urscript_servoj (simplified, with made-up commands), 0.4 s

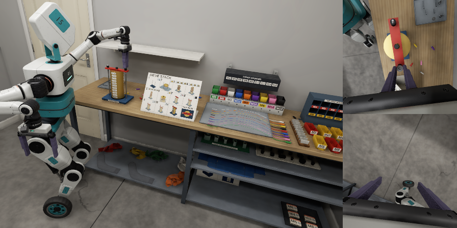R joints 93 137 -87 131 -88 95 -89, 131 -521 37, 0 0 -100, -99 13 0, 128. L joints 134 27 -113 66 -55 105 12, 503 210 297, 0 0 -100, 41 91 0, 23. Torso joints 314. Base. Camera 623 -1436 750, 14 88 -46, 99 -12 7
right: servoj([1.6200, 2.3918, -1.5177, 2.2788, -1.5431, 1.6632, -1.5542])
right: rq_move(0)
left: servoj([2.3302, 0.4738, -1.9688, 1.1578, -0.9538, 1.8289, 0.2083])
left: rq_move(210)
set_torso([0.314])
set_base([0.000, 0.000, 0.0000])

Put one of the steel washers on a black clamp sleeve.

left: servoj([2.3261, 0.4806, -1.9698, 1.1723, -0.9567, 1.8192, 0.2144])
left: rq_move(230)
set_base([0.000, 0.000, 0.0001])
